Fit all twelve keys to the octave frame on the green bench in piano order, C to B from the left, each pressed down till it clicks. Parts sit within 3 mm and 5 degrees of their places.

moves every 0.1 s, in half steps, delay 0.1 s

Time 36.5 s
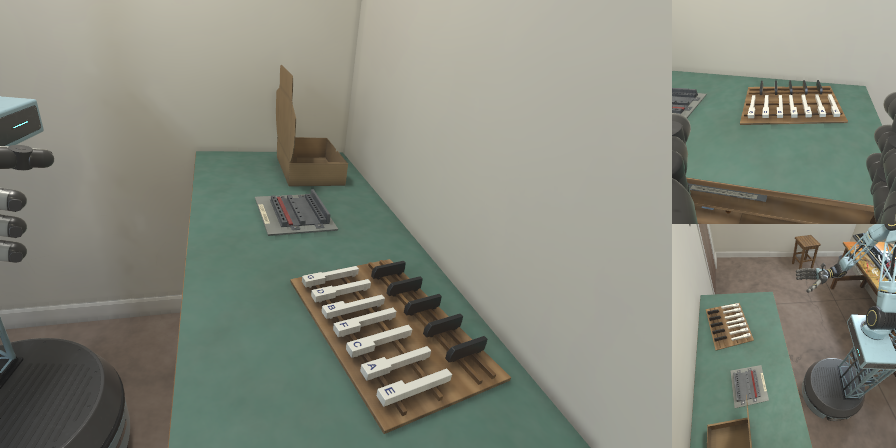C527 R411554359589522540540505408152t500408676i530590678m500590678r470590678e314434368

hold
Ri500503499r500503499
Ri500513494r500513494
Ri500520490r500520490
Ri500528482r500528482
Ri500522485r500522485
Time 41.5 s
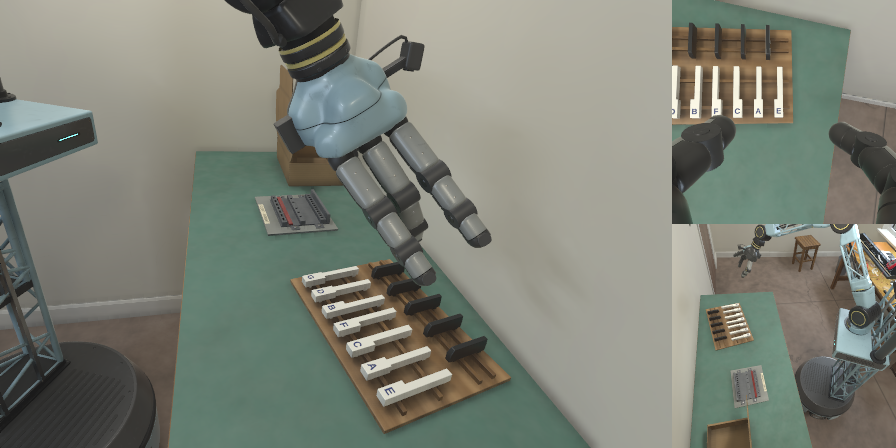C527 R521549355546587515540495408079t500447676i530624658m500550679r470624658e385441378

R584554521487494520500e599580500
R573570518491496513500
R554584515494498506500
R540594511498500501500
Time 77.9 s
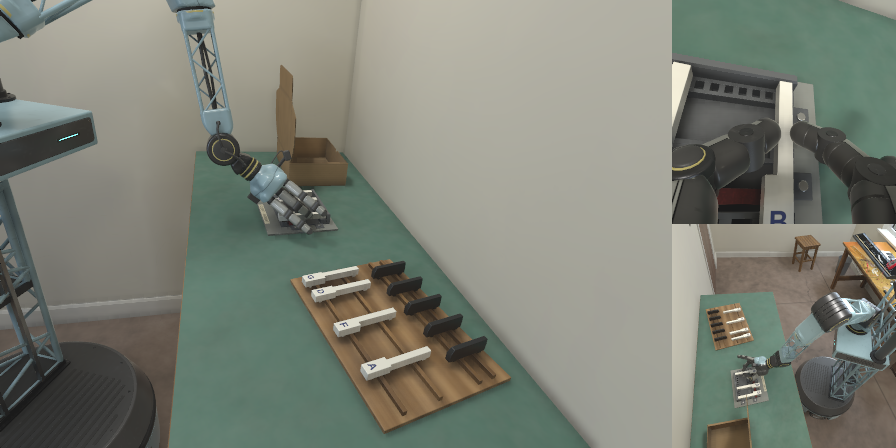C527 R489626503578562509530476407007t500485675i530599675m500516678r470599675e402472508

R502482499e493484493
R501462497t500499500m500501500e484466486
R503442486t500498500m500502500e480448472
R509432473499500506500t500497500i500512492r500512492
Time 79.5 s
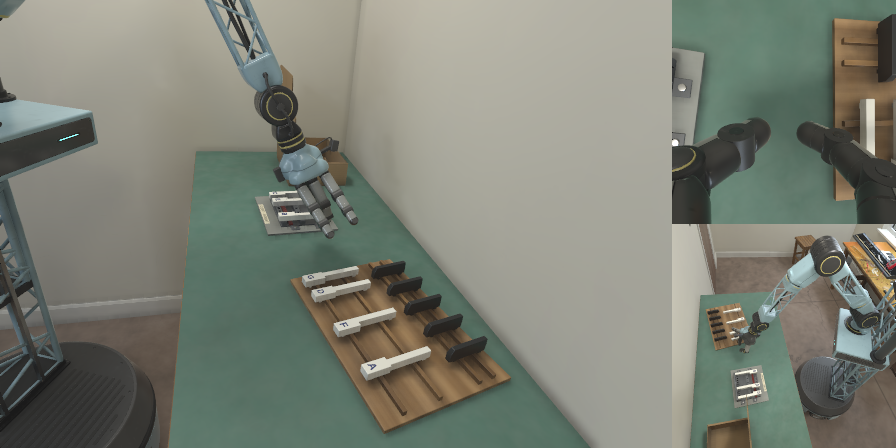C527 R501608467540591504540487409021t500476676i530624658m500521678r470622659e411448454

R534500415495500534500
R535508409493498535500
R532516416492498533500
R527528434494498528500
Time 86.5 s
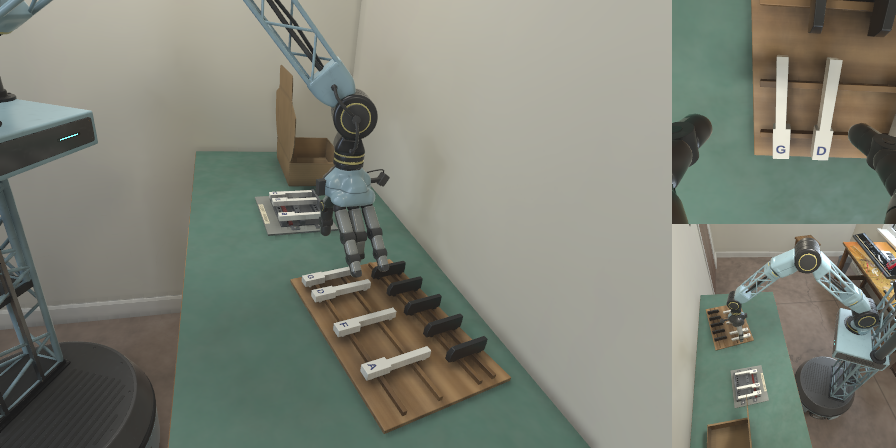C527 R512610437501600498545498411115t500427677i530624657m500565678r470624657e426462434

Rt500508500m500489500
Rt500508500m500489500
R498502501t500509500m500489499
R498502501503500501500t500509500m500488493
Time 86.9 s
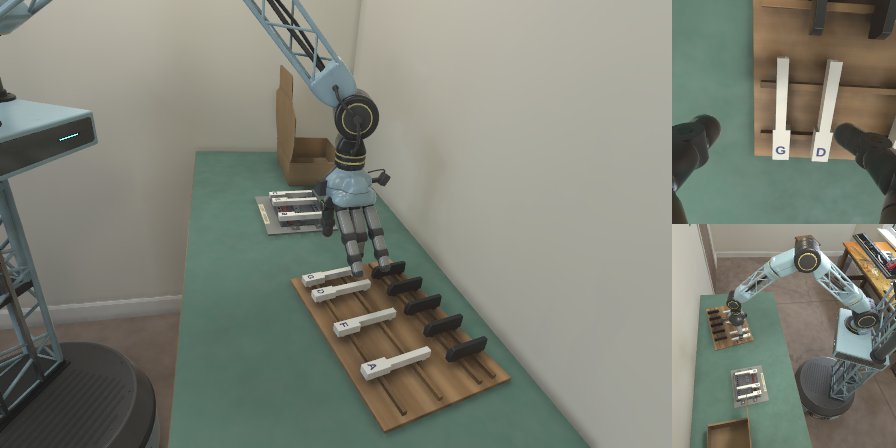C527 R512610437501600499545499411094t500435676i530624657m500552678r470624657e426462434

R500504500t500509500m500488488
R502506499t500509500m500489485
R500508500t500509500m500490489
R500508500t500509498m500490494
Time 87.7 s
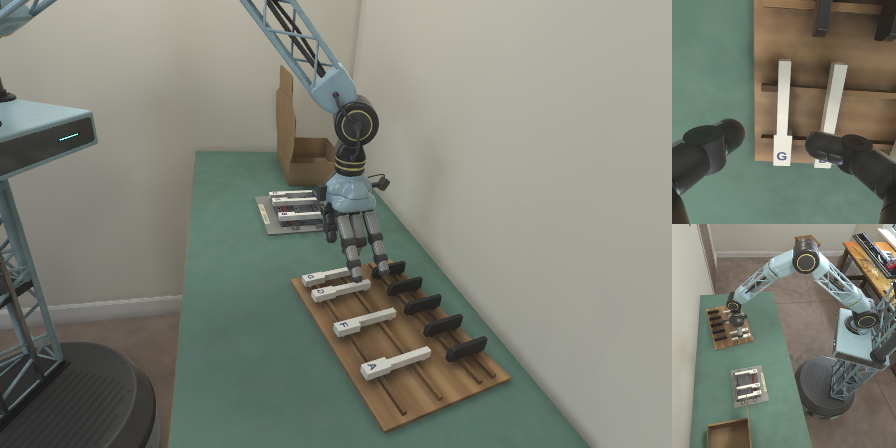C527 R512613437500600500545500411045t500458668i530624657m500526661r470624657e427464433

R500510500t500510493
R500508500t500508497
R499508498t500506500m500499500
R499508498t500505500
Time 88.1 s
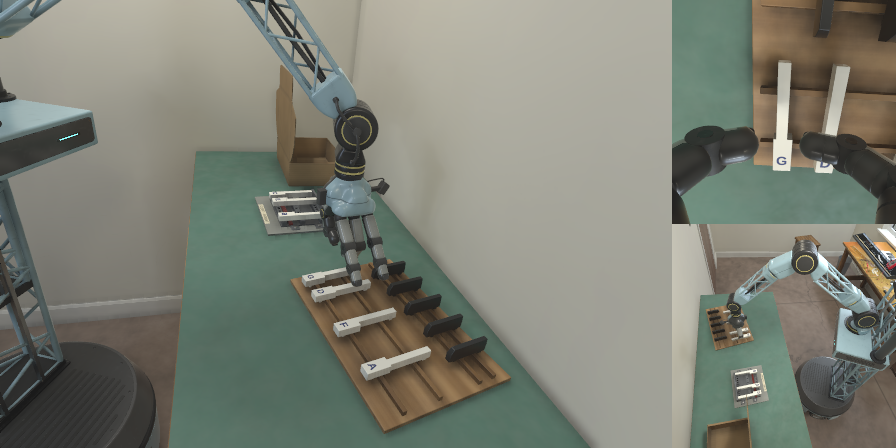C527 R512615437500600500545500411029t500469657i530624657m500522660r470624657e428465433

R500508500t500506501
R500508500t500503499i500498501m500495498r500499501
R500508500t500501500i500500499m500500501r500500499
R498506501i500501499m500500501
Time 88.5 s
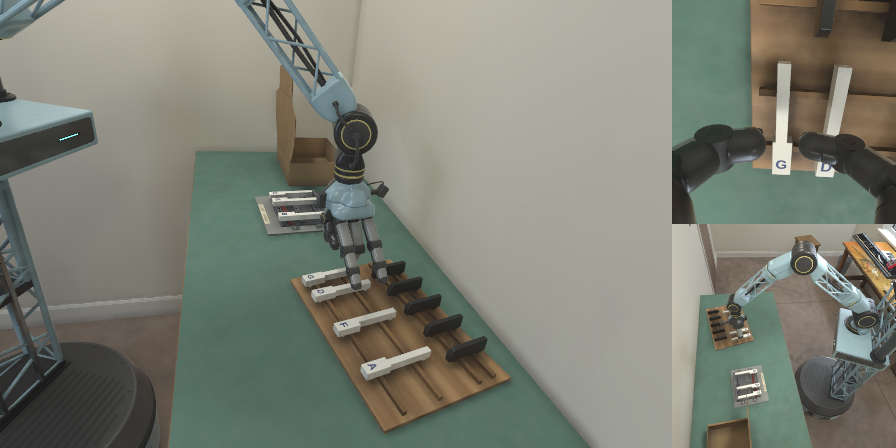C527 R512617437500600500545500411022t500474657i530623658m500520659r470624657e429466433

R500506500t500504499i500499501m500495498r500498502
R500506500t500502500i500501500m500501500r500501499
R500506500
R500506500i500501499
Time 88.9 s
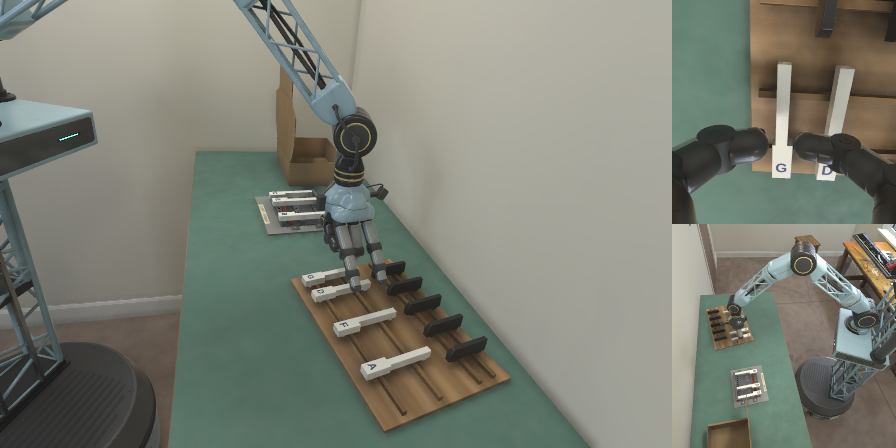C527 R512618437500600500545500411019t500476657i530624657m500519659r470624658e429467433

R500506500r500505496
R500506500r500505496
R500504500i500504497
R500504500
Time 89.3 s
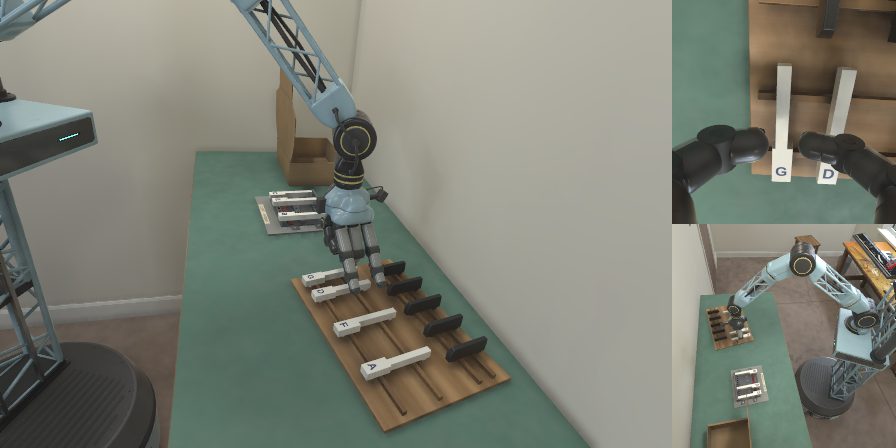C527 R512620437500600500545500411022t500476658i530621660m500521660r470624658e430468433

Ri500504497
R499504498i500501499
hold
R498502501
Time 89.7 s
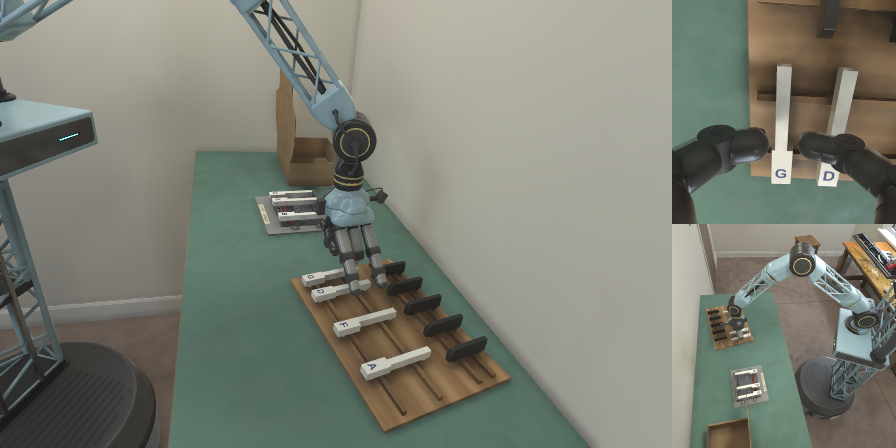C527 R512621437500600500545500411022t500476657i530625657m500521660r470625657e430468433

R500502500i500502498
R500502500
R500502500
hold
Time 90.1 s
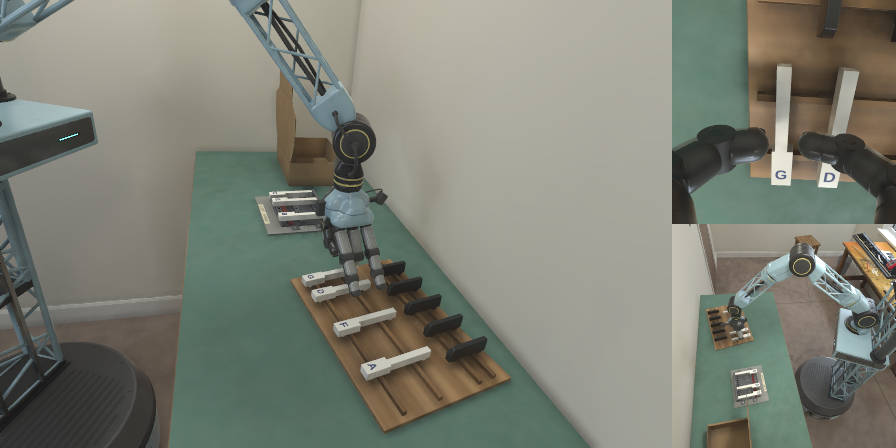C527 R512621437500600500545500411022t500476657i530623659m500521660r470625657e431469433

hold
R500502500
R500514500
R500528500
R500536500
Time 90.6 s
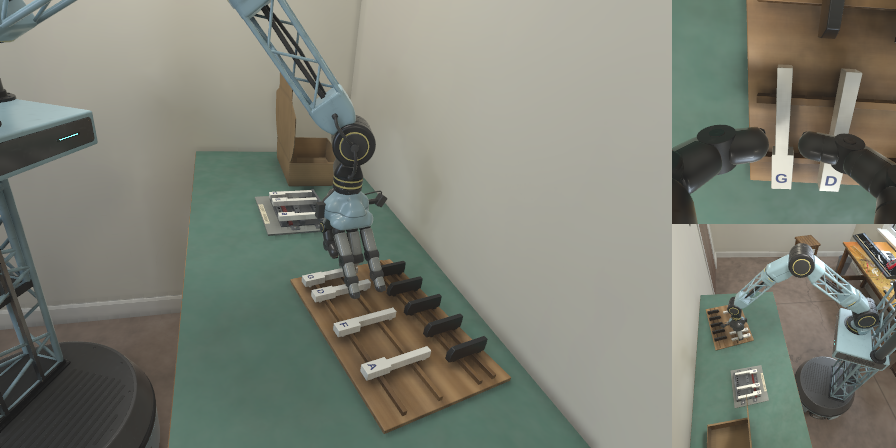C527 R512623437500600500546500411022t500476657i530623659m500521660r470625657e431470433

R500532500
R500518500
hold
hold
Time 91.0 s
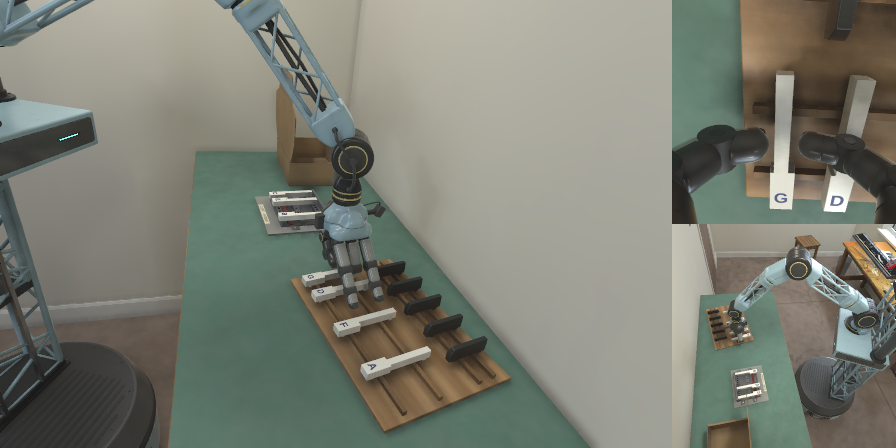C527 R512629437500600500546500411022t500476657i530623659m500521660r470625657e434474433

Rt500502500i500502498m500498500
Rt500505500m500495500
hold
Rt500504500m500495500
Rt500503500m500495500
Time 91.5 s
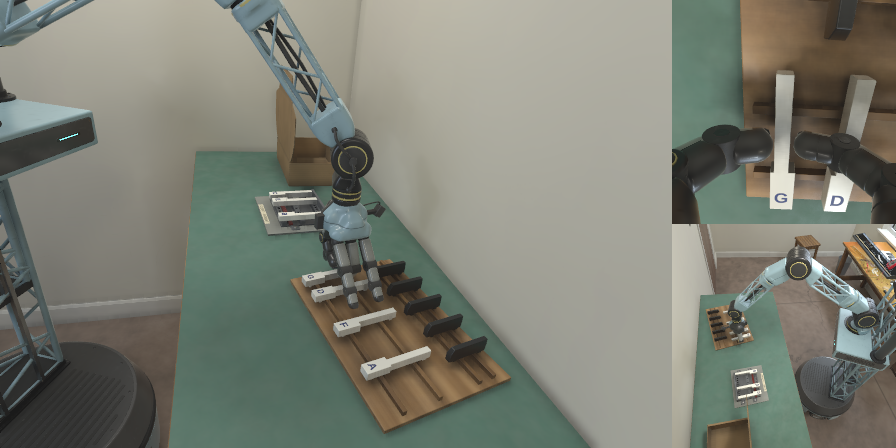C527 R512629437500600500546500411014t500480657i530622659m500517660r470625657e433474433

Rt500503500m500495500
Rt500503500m500495500
Rt500504500m500495500
Rt500504500m500495500
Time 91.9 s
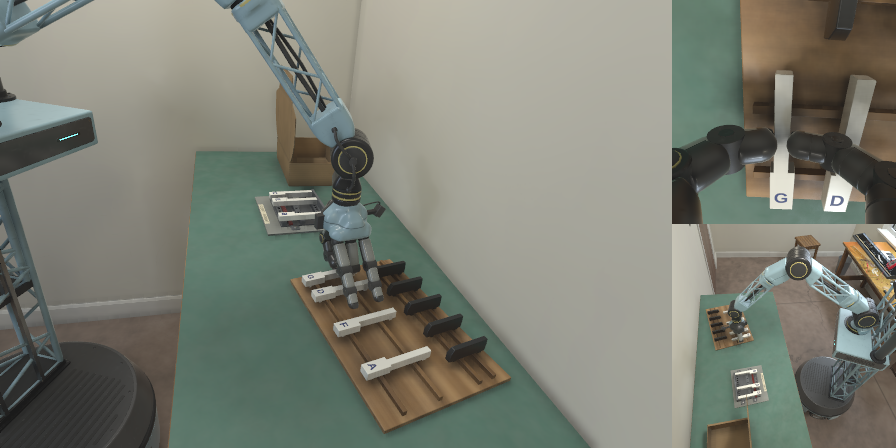C527 R512629437500600500546500411006t500483658i530622659m500512660r470625657e433474433

Rt500501499i500502498m500497498
Rt500503497i500499500m500493495r500497503
Rt500505495i500495504m500489492r500493506
R499498498t500506496i500493506r500493506
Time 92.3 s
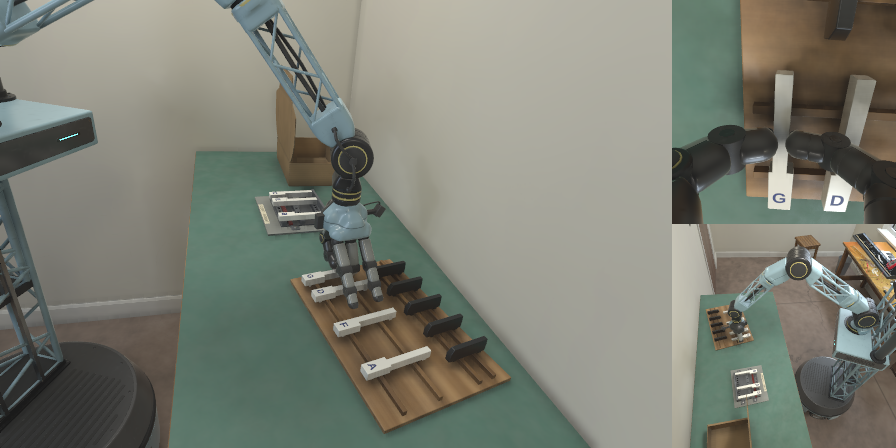C527 R512629437500600500546500411005t500483658i530619662m500511660r470624658e433473433

R499484498t500508496i500494505m500488493r500492506
R500470500i500495503r500492506
R500464500i500495503m500488494r500492506
R500468500498500501500i500497502r500492505
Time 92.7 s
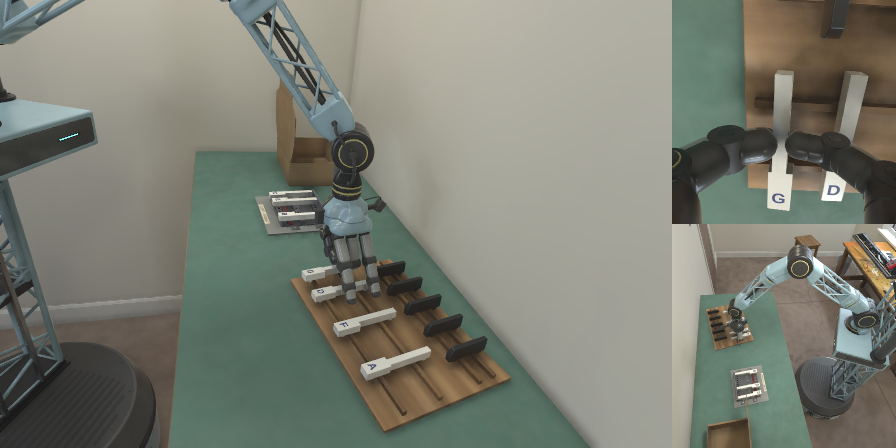C527 R512624437500600500545500411005t500483658i530609669m500511660r470614666e432471433

R500480500r500492505
Rr500493505
Rm500488493r500492505
Rr500495503
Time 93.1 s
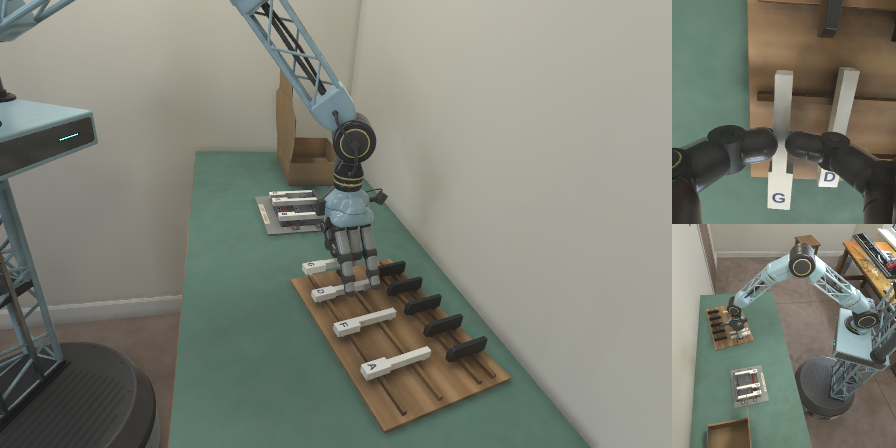C527 R512621437500600500545500411005t500483658i530605672m500511661r470606672e431469434

R498496501r500501499
R499482506r500501499
R495466515r500499500
R486458542500502500500
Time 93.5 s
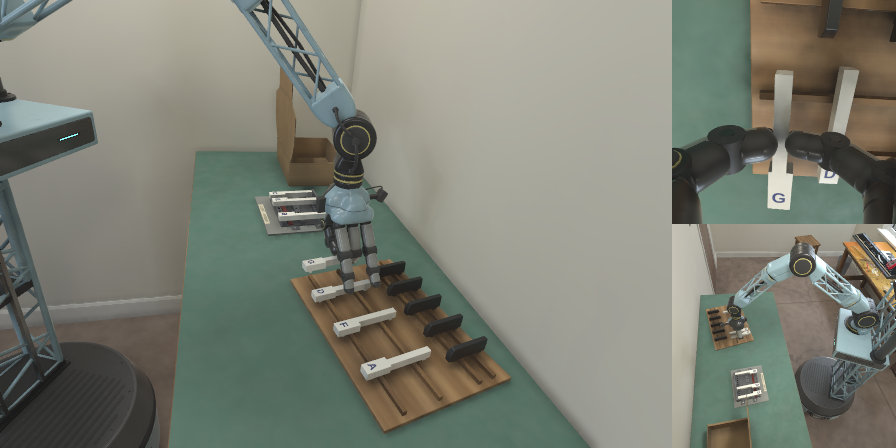C527 R512618438500600500545500411005t500483658i530605672m500511661r470603673e430468434

R475464570501504502500r500497501
R470476592501504502500r500496502e479474542
R466490601501504502500
R465496607503506501500r500496502
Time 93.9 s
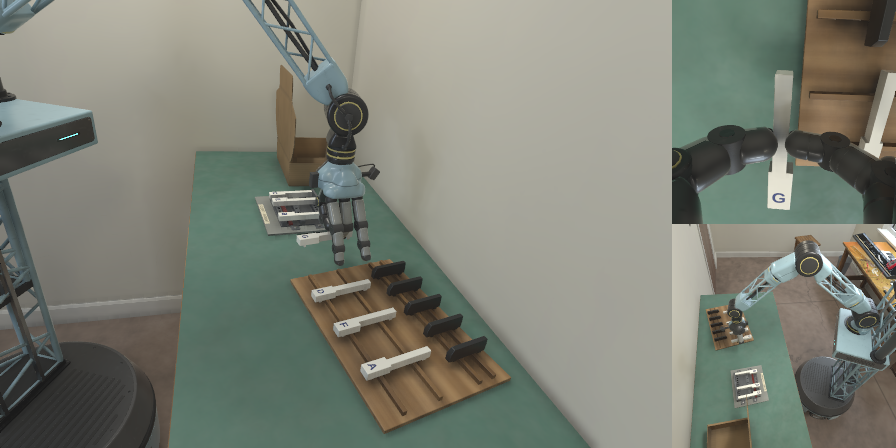C527 R507612454500600500543500410005t500483658i530605672m500511661r470598675e425462441

R465498609503506501500
R465500607501504502500
R466500604501504502500
R464500605503506501500
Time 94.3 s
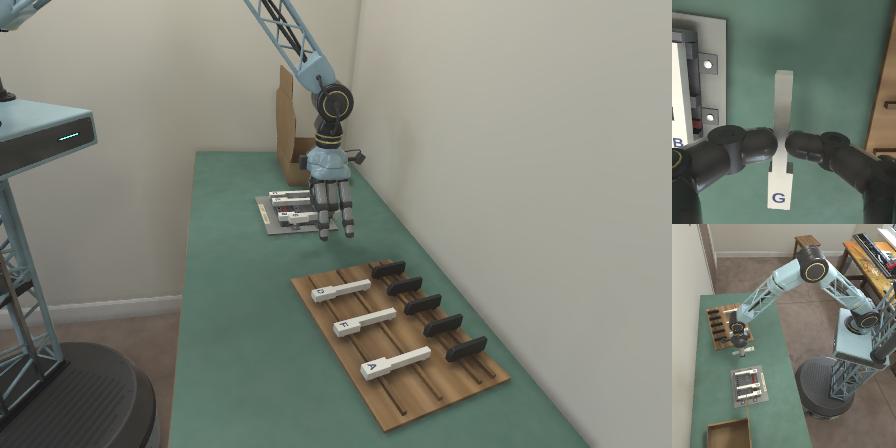C527 R499612477499600501539502408005t500483658i530605672m500511661r470596676e422459454

R464498605503506501500
R464502605503504501500
R466508604503504501500
R469520595501506502500
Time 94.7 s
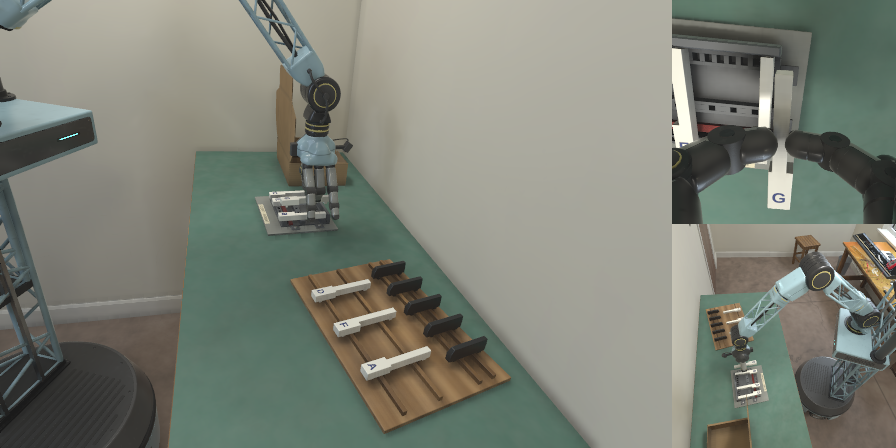C527 R492612500499600503536503407005t500483658i530605672m500511661r470596676e418459467

R475530577
R484536550502502499500
R493534523
R497520507e510514501
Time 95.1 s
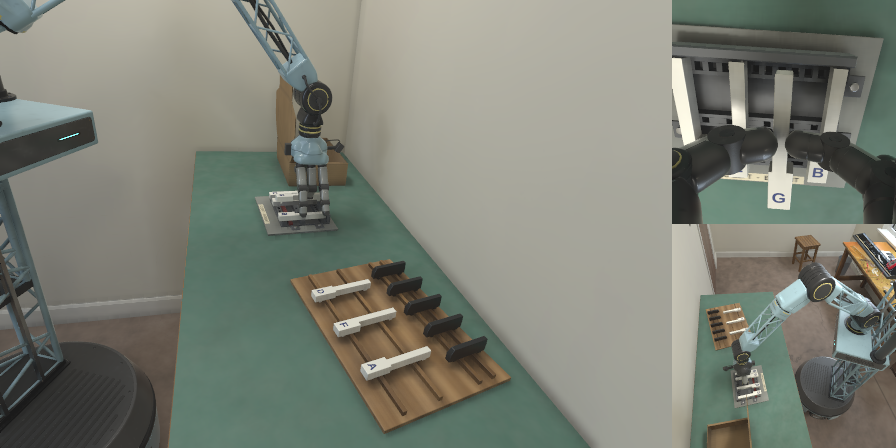C527 R488619514499600503533503406005t500483658i530605672m500511661r470595676e417463477

Re506506494
hold
hold
hold
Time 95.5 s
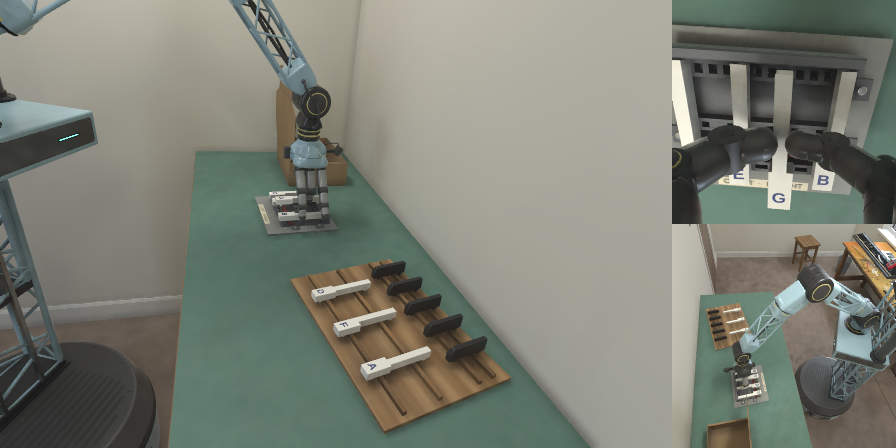C527 R487620515499600504533504406005t500483658i530605672m500511661r470595676e418465477

hold
R496504498500502500500
R493510497
R494516499
R500516500
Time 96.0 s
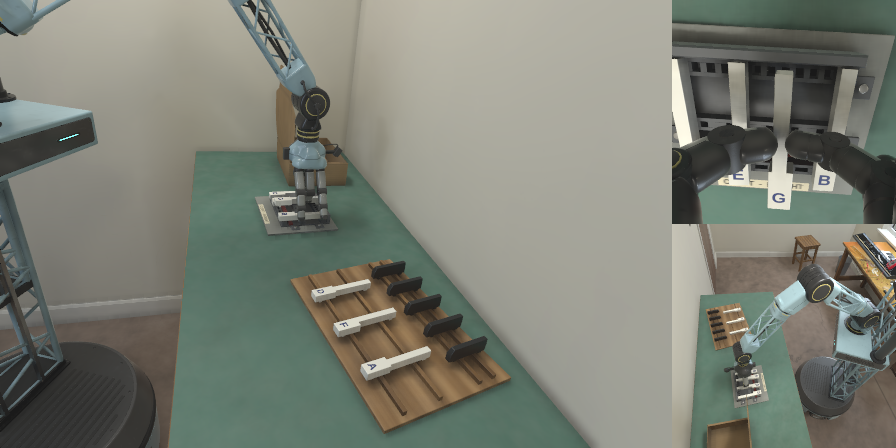C527 R487622515499600504532504405005t500483658i530605672m500511661r470595676e418465477

R503512501
R506508501
R503508501
R500510500
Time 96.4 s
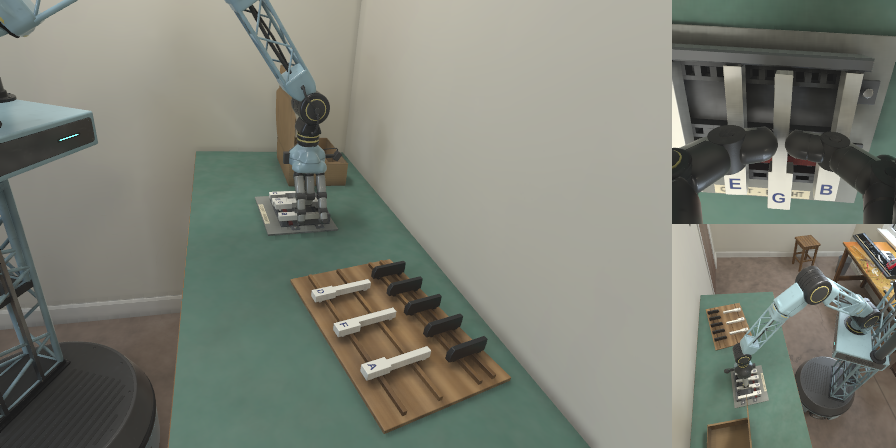C527 R487624515499600504532504405005t500483658i530605672m500511661r470595676e419467478

hold
hold
R500502500
hold
Rt500506497i500502499m500491495r500499500
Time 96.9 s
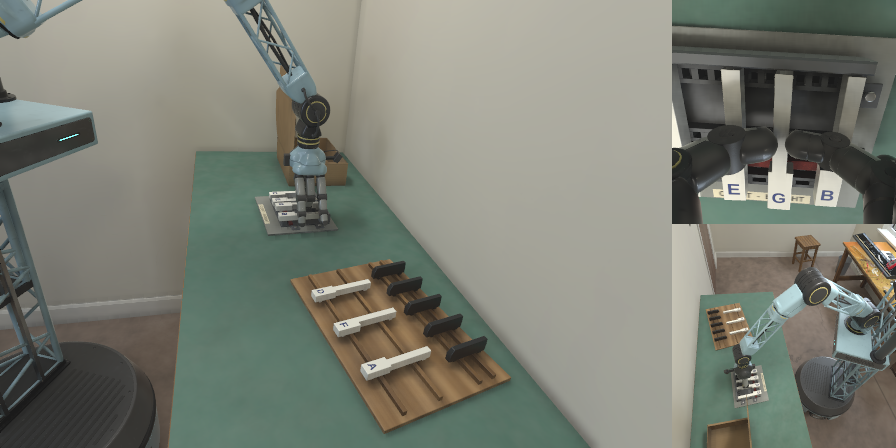C527 R487626515499600504532504405005t500483658i530605672m500511661r470595676e420468478

Rt500502499i500501500m500497498
Rt500499500m500501500r500501500
Rr500501500
Rt500498500m500501500
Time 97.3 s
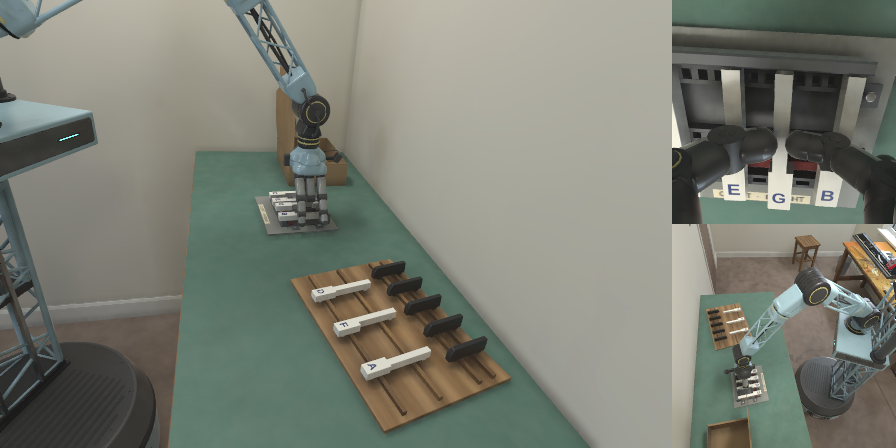C527 R487626515499600504532504405006t500482658i530606672m500511660r470596676e420468478

Rt500498500m500502500
Rt500496500m500504500
Rt500494500i500507495m500508500r500509495
Rt500496500r500516491
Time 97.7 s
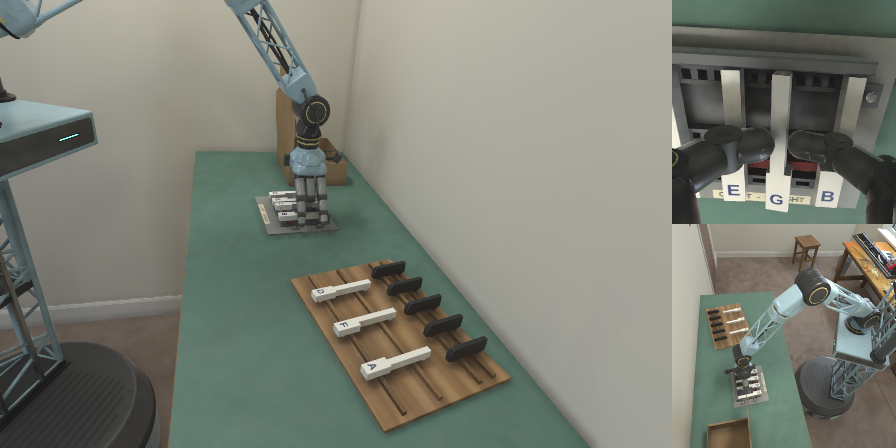C527 R487626515499600504532504405011t500480658i530605672m500514660r470596676e420468478

Rt500499500i500513490m500504500r500521487
Ri500511492r500516489
Rr500513490
R499498498t500501500i500513489r500509493
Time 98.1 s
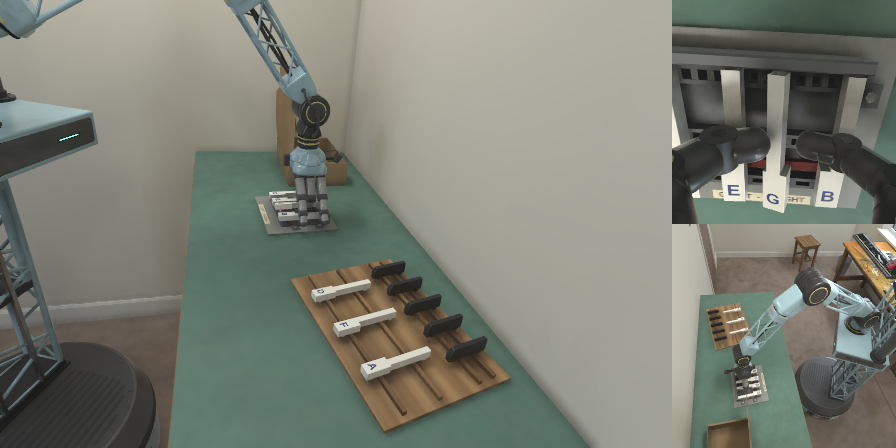C527 R487626515499600504532504405019t500477658i530613666m500519660r470617664e420468478

R497488499498500501500i500509492r500506495
R494478499i500505496r500503497
R485482498496500498500i500505496
R479494497493494497500
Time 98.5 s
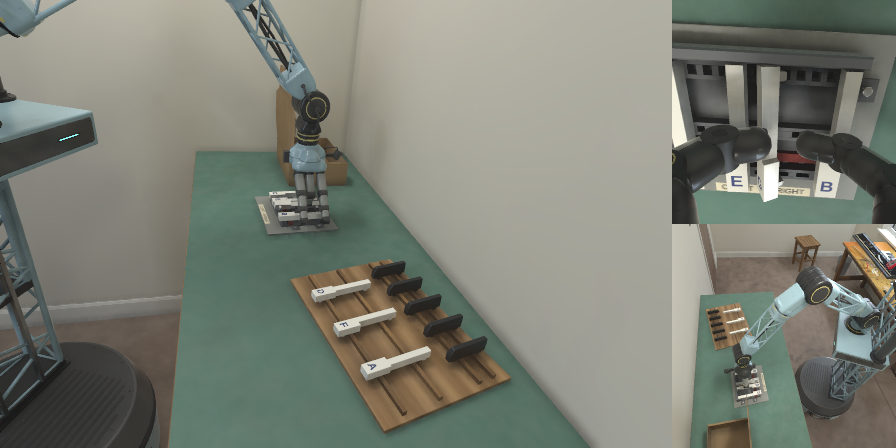C527 R487623515499600503532503405018t500478658i530620661m500519660r470623658e419467479

R486500500494458499500i500503497
R494500499497418499500
R501500497500400500500i500503497
R499498498500396500500e528504447
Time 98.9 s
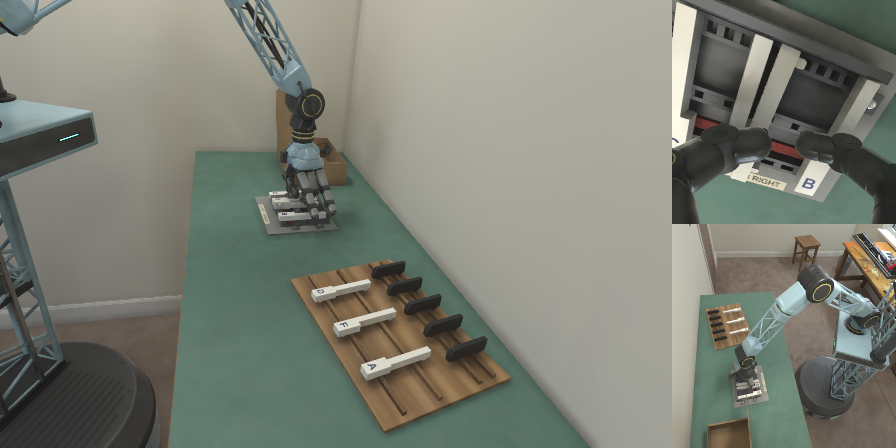C527 R484623514500600500567500426018t500478658i530622660m500519660r470624657e418465478

R500500500500396500500
R502500499500398500500
R502500499500398500500
R500500500500404500500
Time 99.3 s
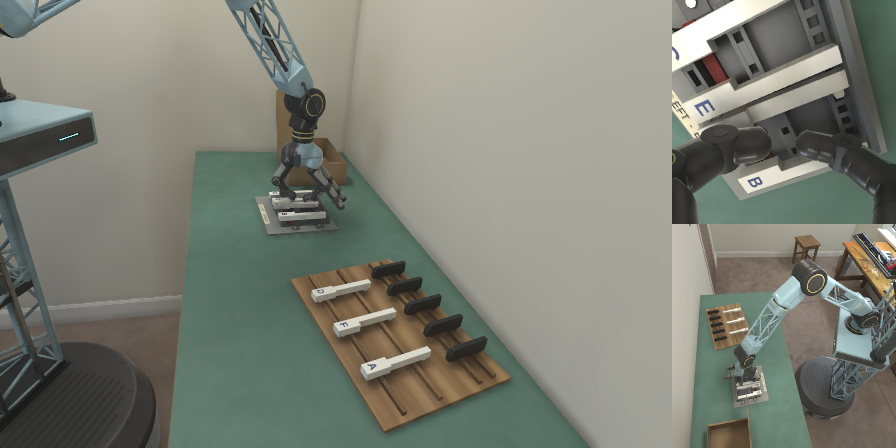C527 R484623515500600500600500496018t500478658i530622659m500519660r470624657e423466467

R499506498500442500500
R499510498500480500500
R500512500
R502512499
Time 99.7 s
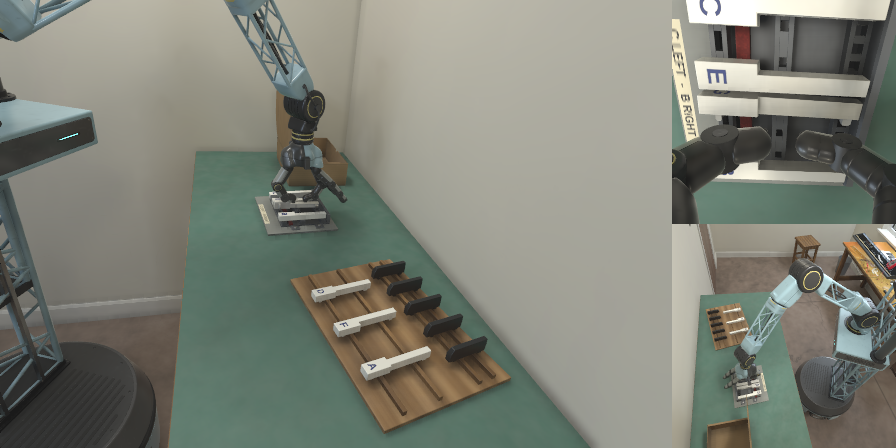C527 R484624515500600500595500533018t500478658i530622659m500519660r470624657e426468462

R501512497
R499514498
R498514501
R500512500
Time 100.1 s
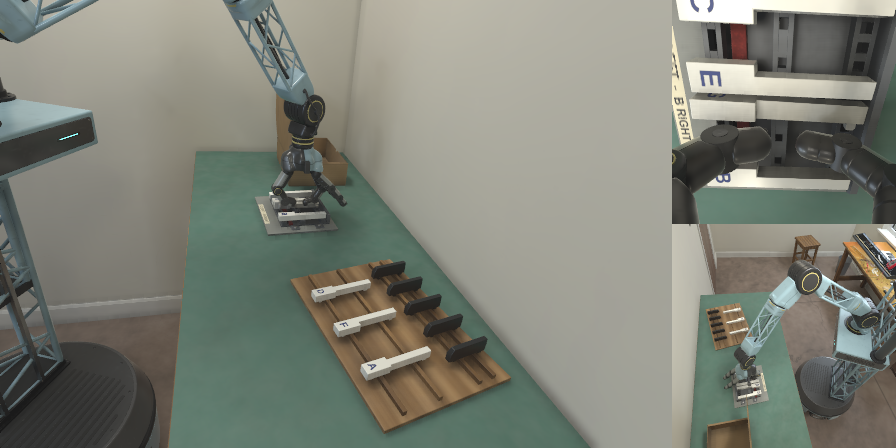C527 R484627514500600500595500532018t500478658i530622659m500519660r470624657e427470462

R500506500
hold
hold
R500486500
